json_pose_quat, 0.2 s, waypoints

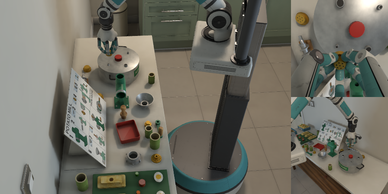R 623 21 203, 0 0 -100, -75 67 0, 21, tips 0 -18 147, 18 -6 147, 11 16 148, -10 15 147, -17 -5 147. Base. Camera 133 1487 1380, 13 -69 -71, -98 -19 1
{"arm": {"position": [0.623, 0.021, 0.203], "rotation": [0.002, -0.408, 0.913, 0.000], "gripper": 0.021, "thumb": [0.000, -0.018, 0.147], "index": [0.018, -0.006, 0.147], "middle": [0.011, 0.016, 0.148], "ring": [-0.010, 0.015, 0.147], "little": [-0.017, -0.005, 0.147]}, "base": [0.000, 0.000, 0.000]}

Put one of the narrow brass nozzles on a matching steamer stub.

{"arm": {"position": [0.621, 0.023, 0.205], "rotation": [0.002, -0.408, 0.913, -0.001], "gripper": 0.006, "thumb": [0.000, -0.010, 0.143], "index": [0.004, 0.000, 0.138], "middle": [0.003, 0.003, 0.140], "ring": [-0.003, 0.005, 0.140], "little": [-0.006, 0.002, 0.140]}, "base": [0.007, -0.009, 0.019]}
